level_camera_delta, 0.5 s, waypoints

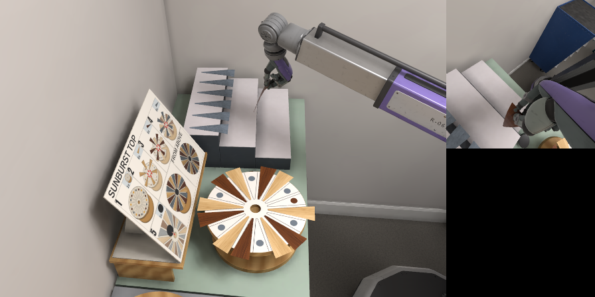R 116 804 1136, -49 87 12, 87 47 12, 0, tips 14 42 121, 23 57 122, 4 50 123, -8 28 65, -17 31 56. Base. Camera 1109, -3 69 72, 100 4 0

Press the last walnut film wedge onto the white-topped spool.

R497507349508483490500t498511495i499494498m501491495r500500499l500500501 B500500500
